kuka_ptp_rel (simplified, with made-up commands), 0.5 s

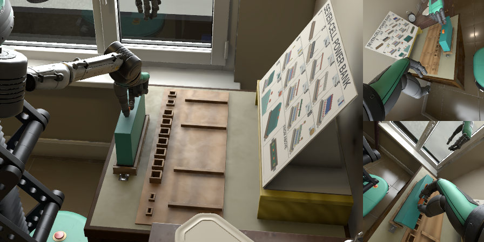R joints 99 38 -114 108 112 -38 -41, 386 -6 948, 1 -2 -100, -8 100 -2, 15, tips 14 31 124, 23 61 126, 6 61 125, -10 42 56, -22 42 50. L joints -3 47 28 117 81 -95 -39, 372 360 1022, 0 1 -100, -63 78 1, 32, tips 15 -23 124, 24 -70 126, 6 -70 126, -10 -40 66, -22 -39 59. Torso joints 325. Base. Camera 626 -1024 1714, -8 79 -61, 99 11 0

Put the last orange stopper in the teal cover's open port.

R: PTP_REL {A1 -1.71, A2 0.57, A3 0.74, A4 -0.26, A5 0.38, A6 0.62, A7 -3.03}
R: GRIP(0.2)
L: PTP_REL {A1 -0.03, A2 -0.02, A3 0.05, A4 -0.02, A5 0.02, A6 -0.01, A7 -0.05}
